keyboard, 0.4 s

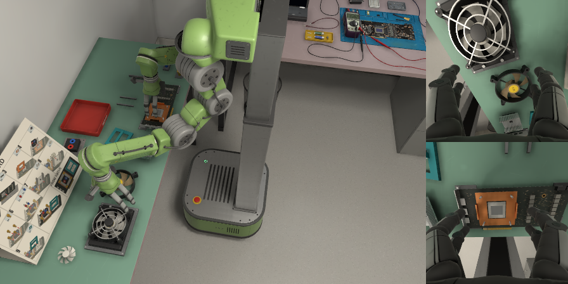R -250 1221 1072, -1 100 -1, 18 1 98, 110, tips 18 -63 146, 18 63 147, -18 63 147, -18 -63 147. L -360 1195 611, 0 100 0, -86 0 51, 126, tips 18 74 147, 18 -74 147, -18 -74 147, -18 74 147. Base. Camera 1295, 0 82 58, 100 0 0

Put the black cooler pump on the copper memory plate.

R> r22
